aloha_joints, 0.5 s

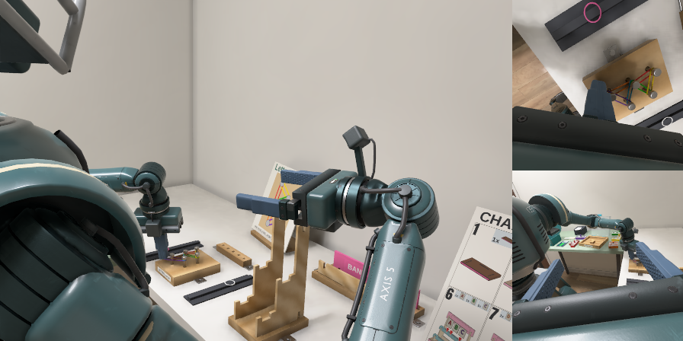R joints 41 30 -14 103 -52 87 -52, 392 -98 340, -32 95 -7, 94 32 9, 110. L joints 33 63 -40 113 -123 91 87, 429 347 49, 18 10 -98, 75 -66 7, 0. Torso joints 376. Base. Camera -9 -586 530, 59 77 -25, 80 -60 3
[0.579, 1.100, -0.701, 1.980, -2.146, 1.583, 1.523, 0.00, 0.723, 0.529, -0.248, 1.792, -0.903, 1.527, -0.913, 1.00, 0.376, 0.000, 0.000, 0.000]

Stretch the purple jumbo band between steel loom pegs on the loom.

[0.464, 1.015, -0.535, 1.979, -2.220, 1.676, 2.566, 0.14, 0.723, 0.528, -0.249, 1.792, -0.904, 1.527, -0.913, 1.00, 0.376, 0.000, 0.000, 0.000]
